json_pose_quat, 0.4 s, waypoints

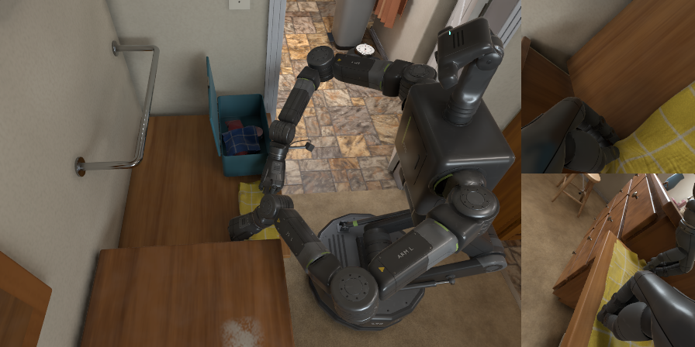R 475 -48 17, 16 1 -99, 5 100 2, 0, tips 13 48 122, 21 47 125, 4 48 126, -12 47 122, -27 49 109. L 571 134 30, -7 -1 -100, -100 -5 7, 0, tips 14 -37 125, 22 -51 126, 3 -49 126, -13 -47 122, -28 -49 109. Base. Camera 544 628 1021, -2 -60 -80, -100 -1 3
{"right": {"position": [0.475, -0.048, 0.017], "rotation": [0.078, 0.025, 0.997, 0.006], "gripper": 0.000, "thumb": [0.013, 0.048, 0.122], "index": [0.021, 0.047, 0.125], "middle": [0.004, 0.048, 0.126], "ring": [-0.012, 0.047, 0.122], "little": [-0.027, 0.049, 0.109]}, "left": {"position": [0.571, 0.134, 0.030], "rotation": [0.026, 0.725, -0.688, -0.021], "gripper": 0.000, "thumb": [0.014, -0.037, 0.125], "index": [0.022, -0.051, 0.126], "middle": [0.003, -0.049, 0.126], "ring": [-0.013, -0.047, 0.122], "little": [-0.028, -0.049, 0.109]}, "base": [0.000, 0.000, 0.000]}

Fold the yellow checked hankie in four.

{"right": {"position": [0.481, -0.047, 0.037], "rotation": [0.064, 0.011, 0.998, -0.012], "thumb": [0.017, 0.069, 0.112], "index": [0.019, 0.034, 0.119], "middle": [0.005, 0.040, 0.121], "little": [-0.027, 0.050, 0.109]}, "left": {"thumb": [0.018, -0.067, 0.113], "index": [0.020, -0.036, 0.119], "middle": [0.005, -0.039, 0.121], "ring": [-0.013, -0.048, 0.122]}}
